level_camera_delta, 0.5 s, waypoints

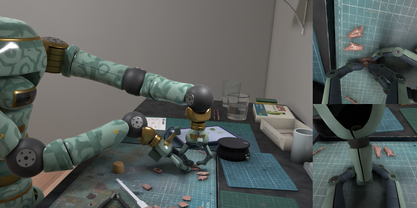R 89 330 688, 81 59 -8, -10 0 -100, 15, tips 0 -13 95, 0 12 96. L 106 328 683, -1 100 -7, -99 -1 10, 6, tips 0 9 84, 0 -7 84. Camera 1081, 1 24 97, 100 -2 0

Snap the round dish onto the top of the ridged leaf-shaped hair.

R500500500500500500485t500503499i500497499 L495504501500500500494t500498499i500503498
